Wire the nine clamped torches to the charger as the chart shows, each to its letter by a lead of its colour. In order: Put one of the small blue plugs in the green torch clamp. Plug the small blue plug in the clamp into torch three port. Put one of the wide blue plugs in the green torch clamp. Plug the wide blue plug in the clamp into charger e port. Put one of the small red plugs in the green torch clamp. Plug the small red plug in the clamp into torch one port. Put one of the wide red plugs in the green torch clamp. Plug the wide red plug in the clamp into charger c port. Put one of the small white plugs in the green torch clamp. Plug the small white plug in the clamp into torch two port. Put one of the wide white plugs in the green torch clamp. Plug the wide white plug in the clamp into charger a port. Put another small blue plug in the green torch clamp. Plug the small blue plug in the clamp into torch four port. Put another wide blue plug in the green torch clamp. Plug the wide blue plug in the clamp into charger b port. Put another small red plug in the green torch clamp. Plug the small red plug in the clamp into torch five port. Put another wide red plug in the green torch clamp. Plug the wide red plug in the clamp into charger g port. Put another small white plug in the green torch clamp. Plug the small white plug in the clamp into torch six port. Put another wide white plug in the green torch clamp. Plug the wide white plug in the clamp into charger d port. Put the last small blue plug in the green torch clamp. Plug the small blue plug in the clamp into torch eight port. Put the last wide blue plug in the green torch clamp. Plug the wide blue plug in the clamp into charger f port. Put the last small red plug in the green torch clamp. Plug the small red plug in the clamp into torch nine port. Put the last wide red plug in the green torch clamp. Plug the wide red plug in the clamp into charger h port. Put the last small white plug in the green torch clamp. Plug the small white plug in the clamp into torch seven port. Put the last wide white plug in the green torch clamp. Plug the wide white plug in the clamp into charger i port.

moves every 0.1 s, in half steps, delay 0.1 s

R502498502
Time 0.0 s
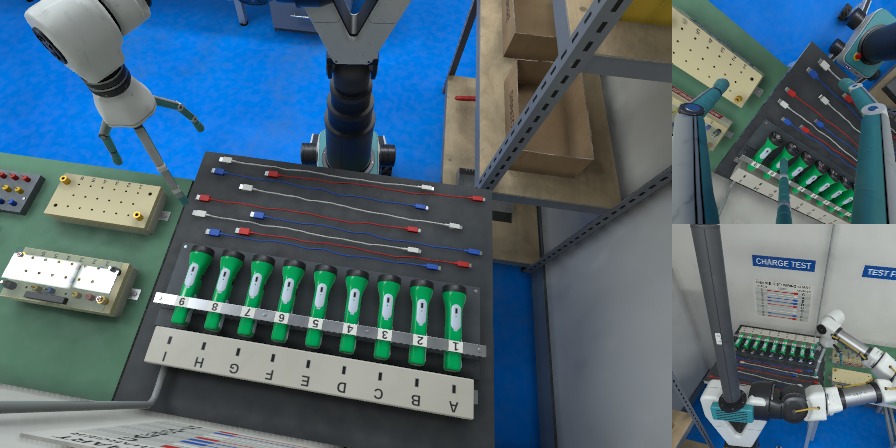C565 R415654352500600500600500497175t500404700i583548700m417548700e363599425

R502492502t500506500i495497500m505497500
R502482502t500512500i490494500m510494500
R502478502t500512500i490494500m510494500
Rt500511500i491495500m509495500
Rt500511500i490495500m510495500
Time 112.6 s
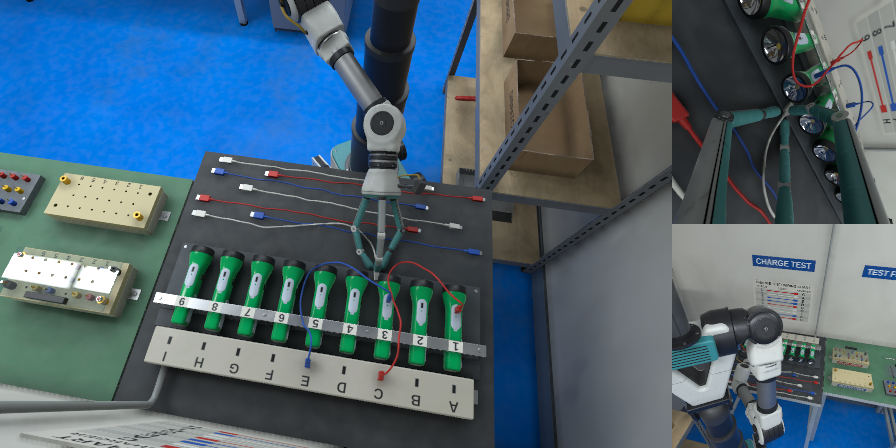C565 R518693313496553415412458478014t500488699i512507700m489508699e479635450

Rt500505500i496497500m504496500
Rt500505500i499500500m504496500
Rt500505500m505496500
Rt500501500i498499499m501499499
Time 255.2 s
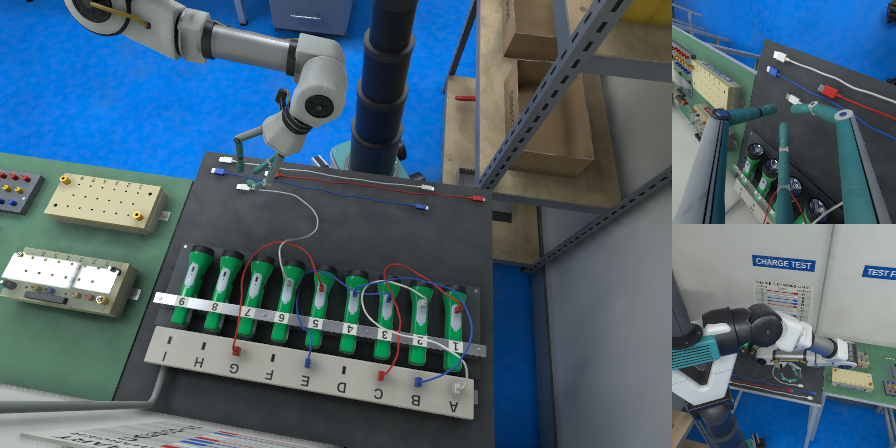C565 R449678361441581499577556470025t500481700i517509699m483509699e408596392

R487562509540486529500e552498396
R490546503532492522500e542500425
hold
R498508502
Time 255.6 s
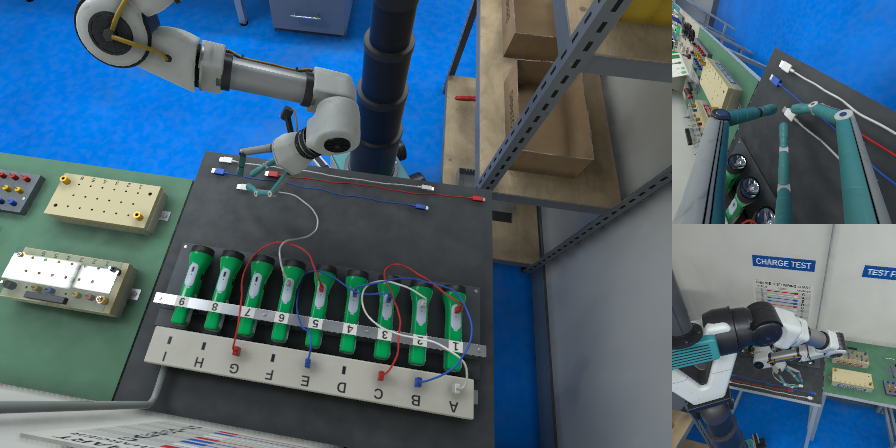C565 R446686363429570509569571488025t500481700i517509699m483509699e416597376

hold
hold
hold
R492512497
R481524491
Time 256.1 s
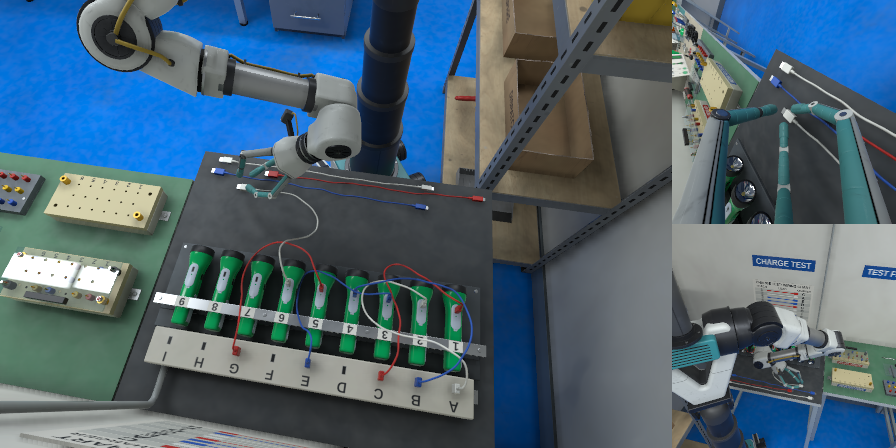C565 R446687363429569511568572490025t500481700i517509699m483509699e418597374

R481530491
R488526495
R496522500
R500518502
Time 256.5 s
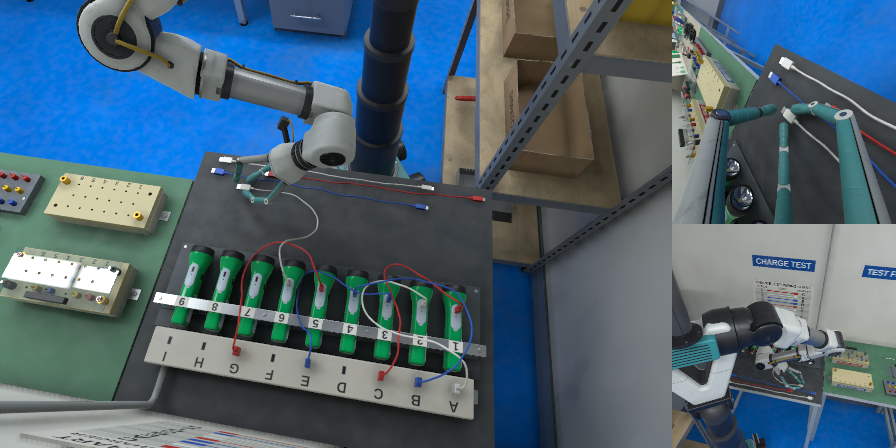C565 R443691362429569511568572489025t500481700i517509699m483509699e417597374

hold
hold
Ri500503501m500503501
Rt500504500i498502501m502502501
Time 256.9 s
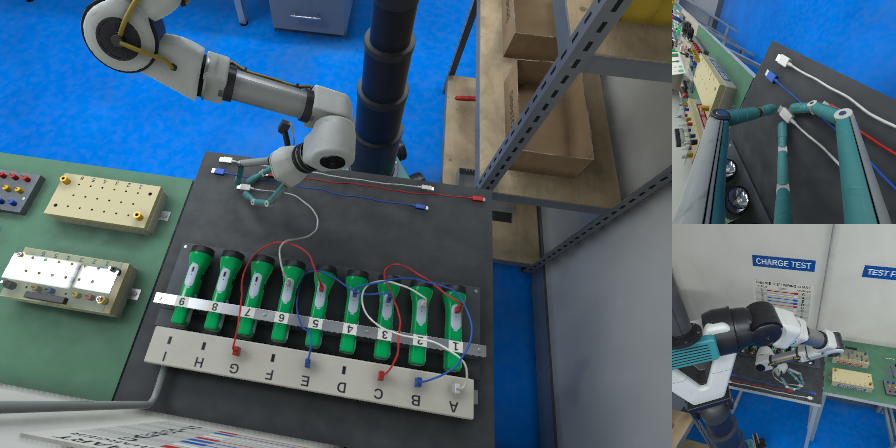C565 R444693362429569511568572489023t500481700i517506699m484506699e418598375

R498504504t500506500i496501501m504501501
Rt500506500
Rt500506500i495501501m505500501
Rt500506500i495501501m505500501
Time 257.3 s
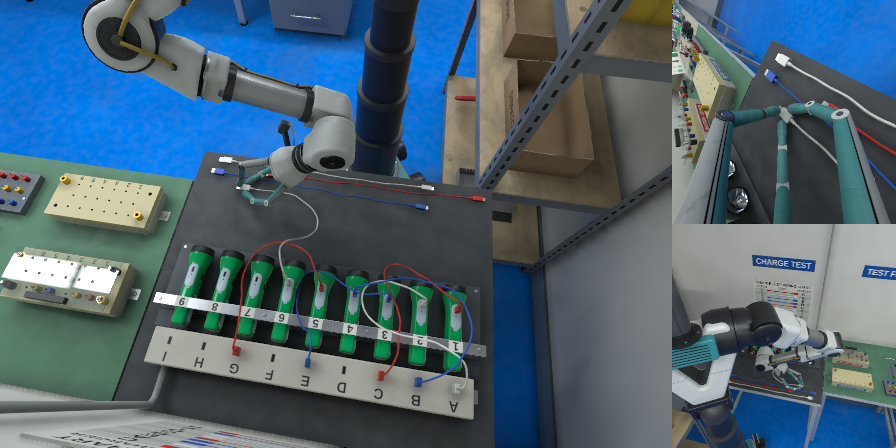C565 R444693362429569511569572489014t500489700i514504699m486504699e418598375

Rt500506499i499503500m501503500
Rt500506500
Rt500503499i494500499m507500499
Rt500506497i488497497m512496497
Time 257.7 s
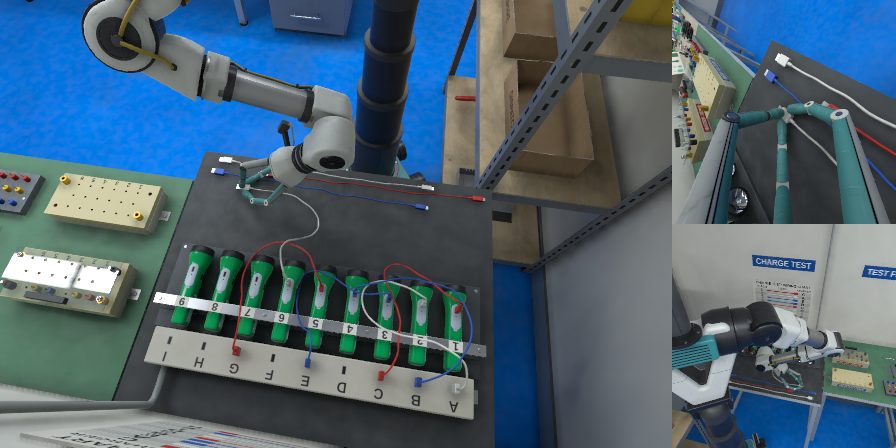C565 R443693362429569511568572489009t500495700i513504699m487504699e418598375

hold
R500500502
R500492504t500504499
R500482502500498498500m511498497
R498472500500486498500
R494464496500472500500
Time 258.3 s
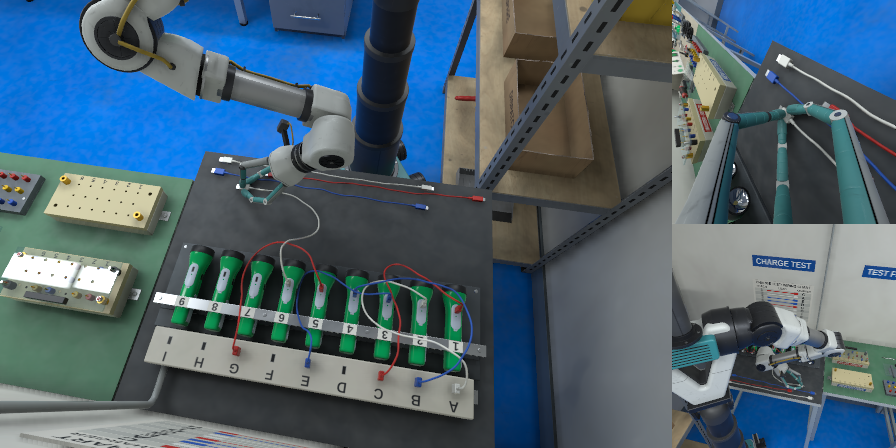C565 R443692362429570511569572490006t500497698i512504699m488504700e418598375

R487466489500460500500t500502499m511497496
R481472483500452502500
R478480478500450500500
R474486474498448502500
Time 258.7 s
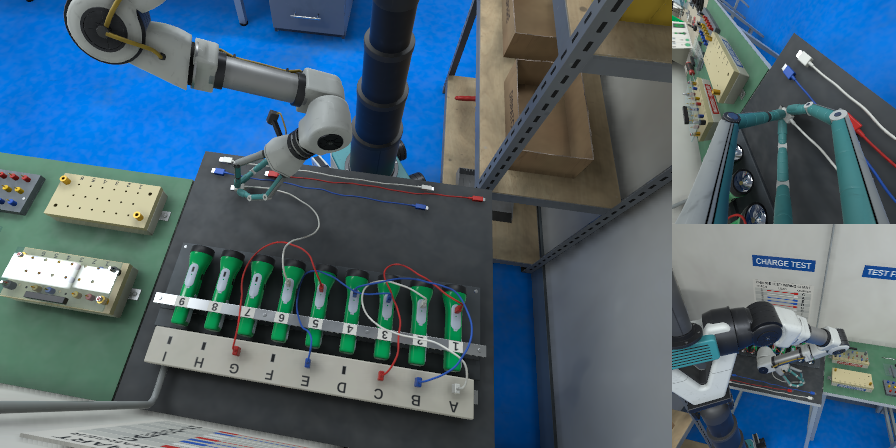C565 R441687359428570496570572504006t500497698i512504699m488504700e415594375

R472488472498448500500m512497496
R470488470498446502500
R470488470500446500500
R470490470500446500500
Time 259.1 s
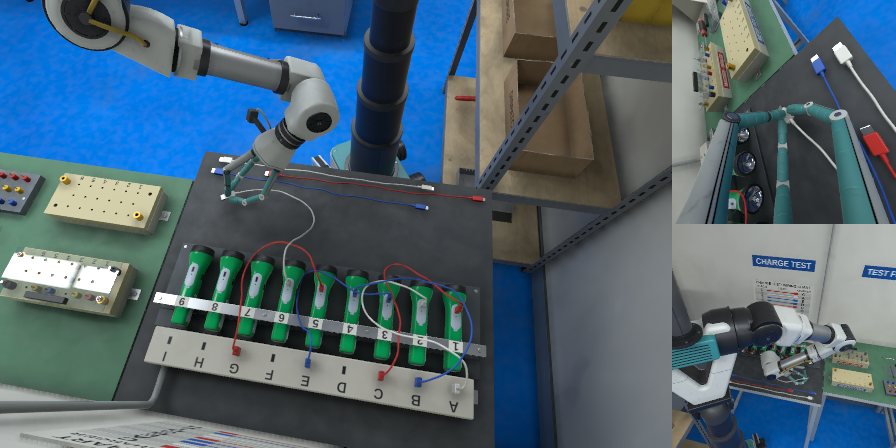C565 R437686352432569476565572523006t500497698i512504699m488504700e410588375

R470490468500446500500t500501500
R468492468500446500500
R467494466500446500500
R465498466500446500500i488498496
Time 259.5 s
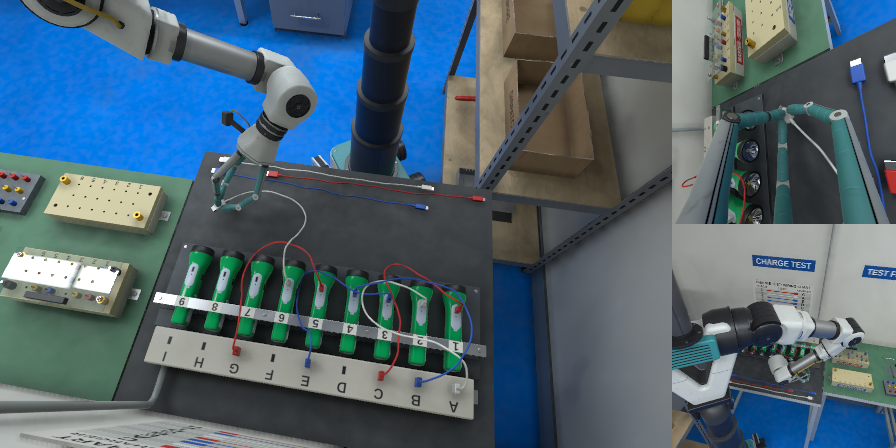C565 R432685345443570456555572543007t500496698i512504699m488504700e404576377

R465500464500446500500
R463502463498446500500
R463504463498446500500
R463506463498446500500
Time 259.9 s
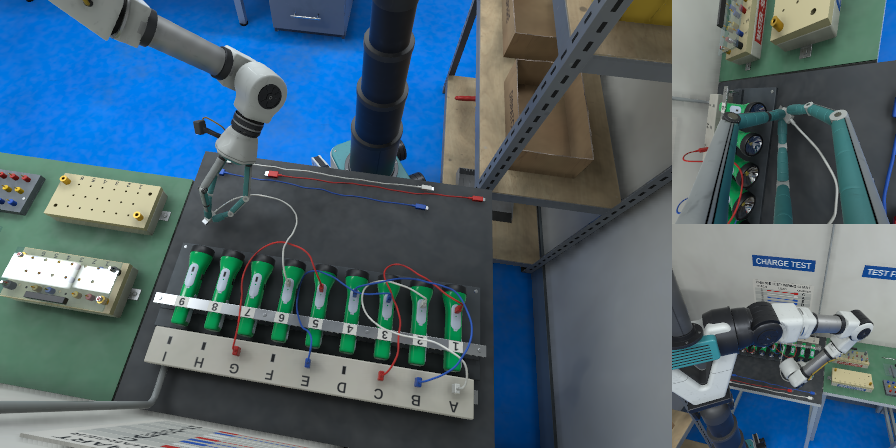C565 R428685339456569443542572555007t500496698i512504699m488504700e400569378

R463506463500446500500
R463506461500446500500
R461506461500446500500m513498496
R463506463502448500500
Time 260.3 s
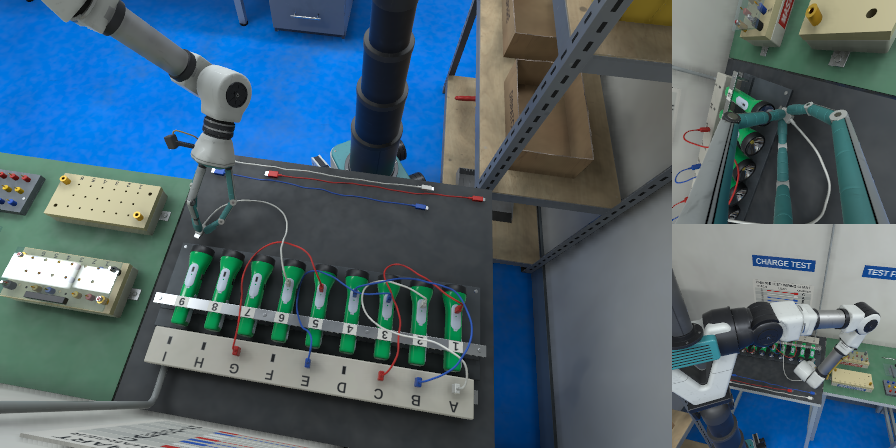C565 R423687332474569432525573564007t500496698i512504699m488504700e398559379

R472504474502462500500
hold
hold
R500498500500496500500
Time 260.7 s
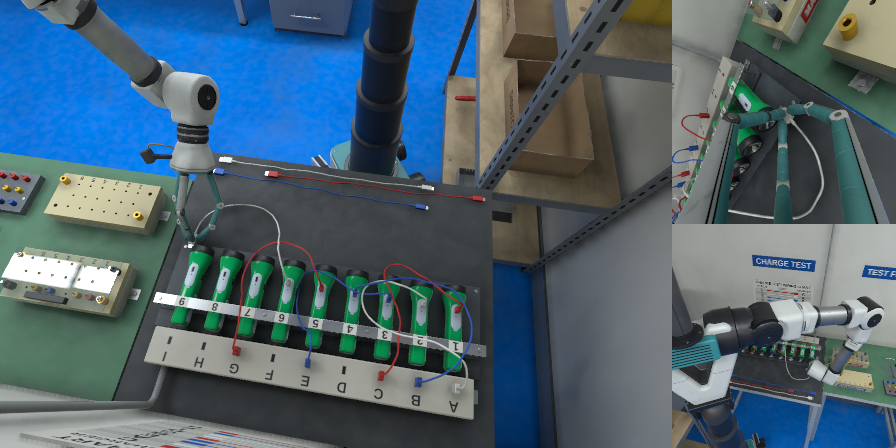C565 R419688327488569429511572568006t500496698i512504699m488504700e397553380

hold
hold
hold
R500508496494498500500
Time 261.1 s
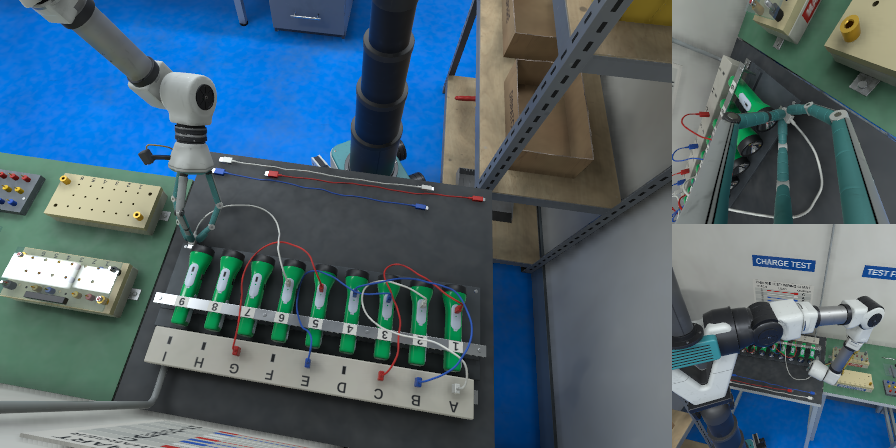C565 R419688327489569429511572568006t500496698i512504699m488504700e397553380

R499516490488498501500
R499522488488498501500
R499518488i491498497m510498497
R499510492t500501500i497499499m503499499
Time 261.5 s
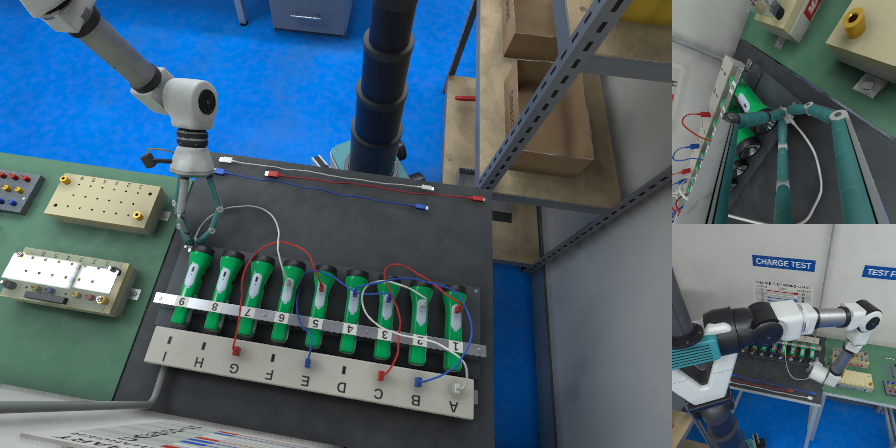C565 R419690326490566425510575565006t500496698i512504699m488504700e397557380

Rt500499500i501500500m499500500
Rt500498500i501501500m499501500
Rt500498500i501501500m499501500
Rt500497500i502502500m498502500
Rt500492500i505504500m495504500
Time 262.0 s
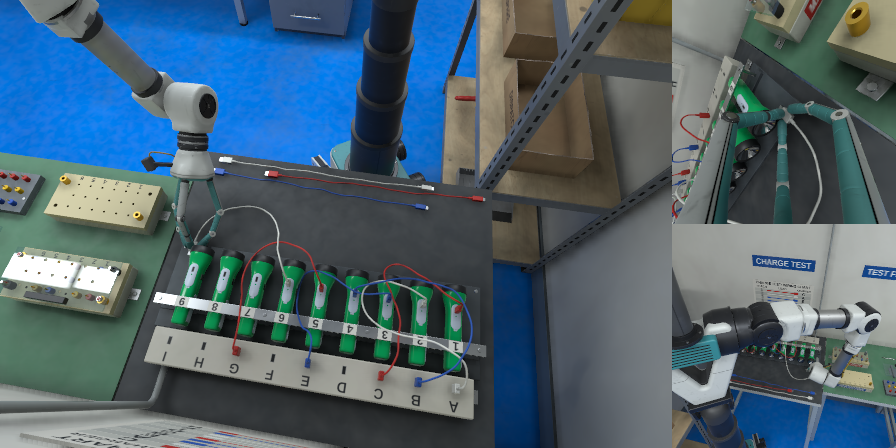C565 R419691325489565425510576564010t500495699i514505699m486504700e398559380

Rt500488501i507507500m493507500
Ri508508501m493508500
Ri507508501m495508500
Rt500498500i506508501m496507501
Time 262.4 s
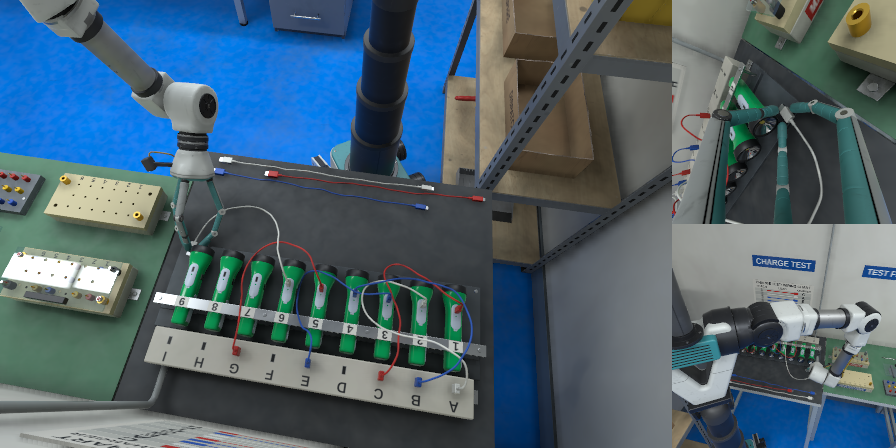C565 R419691324489565425510576564024t500483699i518507698m482507699e398558380

R502494504i505509501m497507501
R502490506500500502500t500501500i501505502m499504502
R505490516492500503500t500501500i498502501m502501501
R506496524484502503500i497500501m503499501
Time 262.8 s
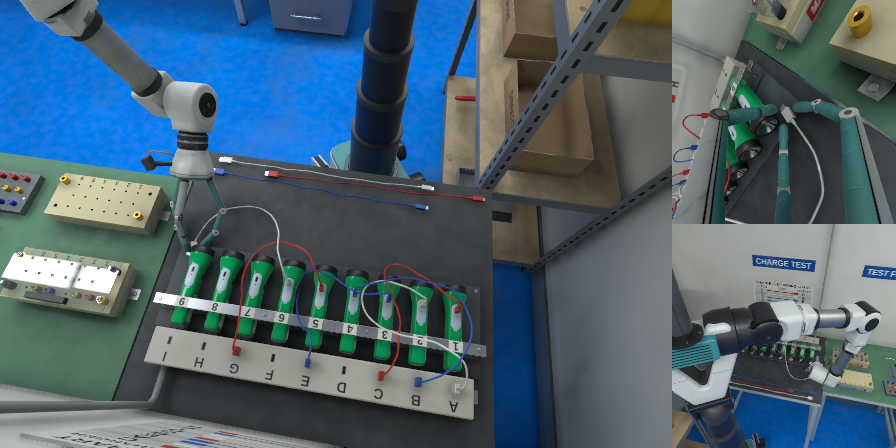C565 R419690324489565425510576564030t500481699i521511699m480511699e397558380

R508500529478502504500i496498500m504497500
R506502532476502504500t500501500i500499500m501499500
R506500524480502503500t500505499i495496498m506496498
R505500516488502501500t500499500i498499500m501500500
